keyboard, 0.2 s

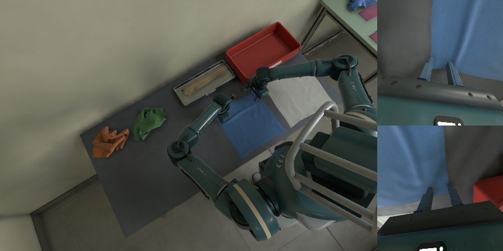R 253 1116 511, -1 100 -1, -51 0 86, 36. L 66 1116 392, 1 100 0, 51 0 -86, 33. Base. Camera 1133, -8 95 30, 100 9 0

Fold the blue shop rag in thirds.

R> f4 w1 x3 L> f4 w1
